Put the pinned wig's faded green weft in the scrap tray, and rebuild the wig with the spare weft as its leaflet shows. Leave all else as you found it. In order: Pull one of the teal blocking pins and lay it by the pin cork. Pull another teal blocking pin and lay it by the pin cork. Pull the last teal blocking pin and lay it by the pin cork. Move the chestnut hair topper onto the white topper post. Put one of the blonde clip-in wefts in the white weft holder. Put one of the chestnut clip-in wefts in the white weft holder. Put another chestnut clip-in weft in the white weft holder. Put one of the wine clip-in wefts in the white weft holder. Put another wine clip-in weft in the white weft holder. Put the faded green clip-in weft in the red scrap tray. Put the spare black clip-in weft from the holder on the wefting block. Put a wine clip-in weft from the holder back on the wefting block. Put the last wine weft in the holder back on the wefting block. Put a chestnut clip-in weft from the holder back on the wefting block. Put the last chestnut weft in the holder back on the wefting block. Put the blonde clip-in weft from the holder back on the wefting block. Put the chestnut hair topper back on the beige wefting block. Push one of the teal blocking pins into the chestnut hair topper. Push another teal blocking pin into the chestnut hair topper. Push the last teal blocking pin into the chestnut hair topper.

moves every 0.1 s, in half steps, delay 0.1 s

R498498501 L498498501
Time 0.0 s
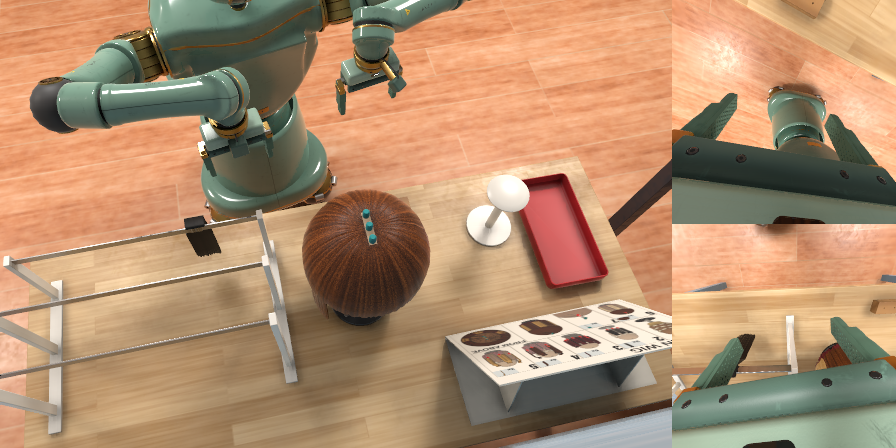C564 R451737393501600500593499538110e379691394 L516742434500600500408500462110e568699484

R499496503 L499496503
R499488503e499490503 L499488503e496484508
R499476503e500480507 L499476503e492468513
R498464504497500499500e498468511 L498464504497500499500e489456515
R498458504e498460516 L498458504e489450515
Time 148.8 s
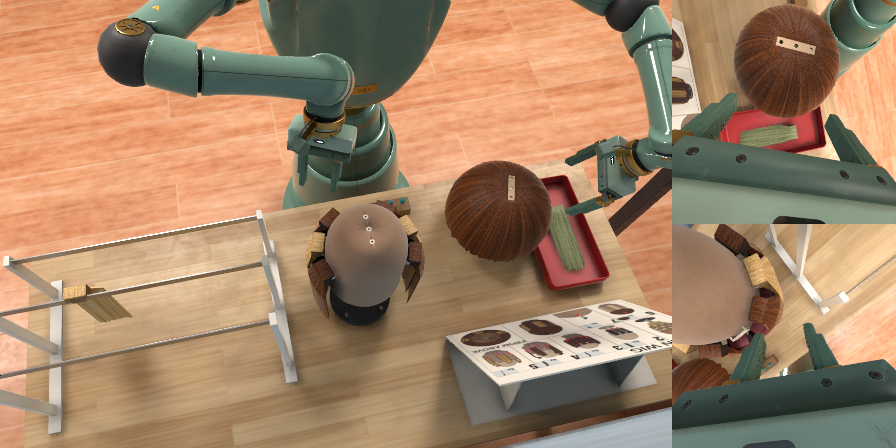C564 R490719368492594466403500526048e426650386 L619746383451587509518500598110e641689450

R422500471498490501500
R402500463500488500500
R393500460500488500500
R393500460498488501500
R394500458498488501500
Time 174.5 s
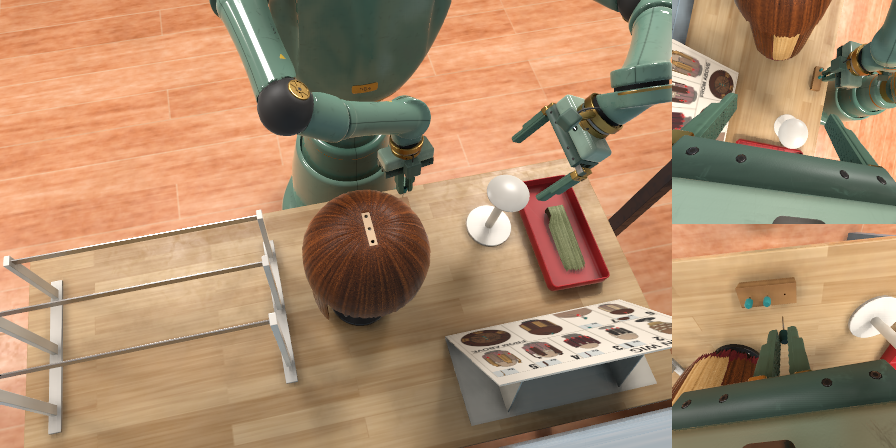C564 R538768394508598480594499533011e478676382 L582703368451587490480500598110e637673439

R485396471501510502500e460434491
R485396471500508500500 Le501496497
R485396471500508500500
R487394470499510503500
R485396471499510503500
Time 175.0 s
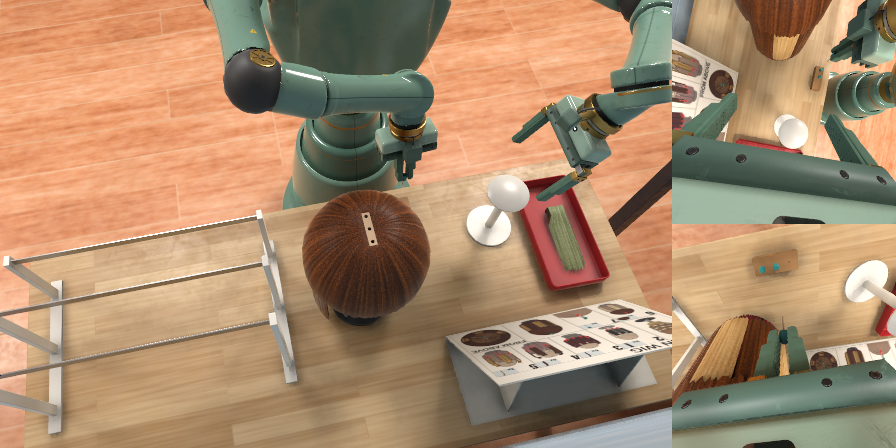C564 R535741387507598480597499526011e468658381 L582703368451587490480500598110e637672439

R487396470501510502500
R486398469500510500500
R485400464500510500500
R482406459500508500500
R478414450500508500500
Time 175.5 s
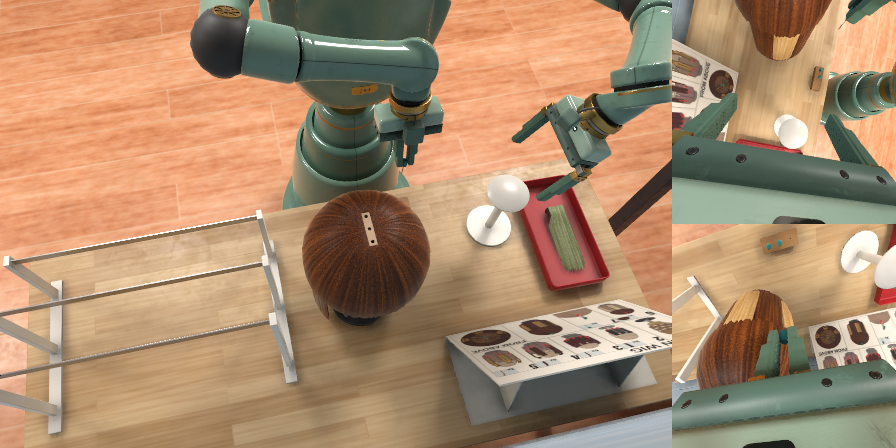C564 R531714379504598479599499517011e459642384 L582703368451587490480500598110e637672439

R477422441500508500500
R478440443498508501500
R481458450498506501500
R481466455498506501500
R482466452500506500500
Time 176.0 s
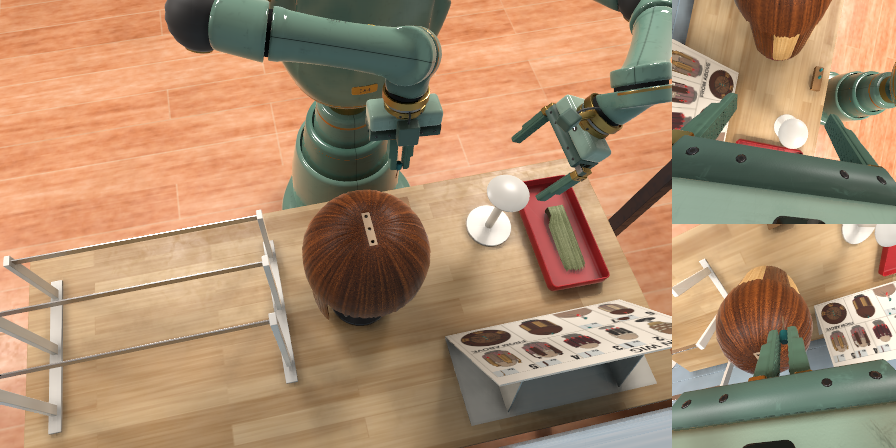C564 R525696365503598479599499511011e453634388 L582703368451587490480500598110e637672439

R473466439500506500500
R463470424500506500500
R457490423
R457510430
R468522454
